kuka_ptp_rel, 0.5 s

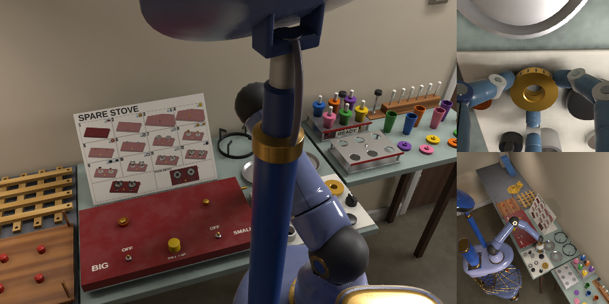R joints -37 52 -40 104 49 44 73, 520 59 28, -1 0 -100, -22 -98 0, 46, tips 0 -30 147, 28 17 146, -26 16 146. Torso joints 575. Base. Camera -416 198 948, 78 2 -63, 2 -100 -1

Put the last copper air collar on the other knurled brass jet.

PTP_REL {A1 -1.54, A2 -1.85, A3 -1.86, A4 0.49, A5 -0.82, A6 2.12, A7 3.72}
GRIP(56.7)
SET_thumb({thumb_x 0.0, thumb_y -13.3, thumb_z 2.3})
SET_index({index_x 12.3, index_y 8.1, index_z 2.3})
SET_middle({middle_x -13.0, middle_y 7.2, middle_z 2.5})
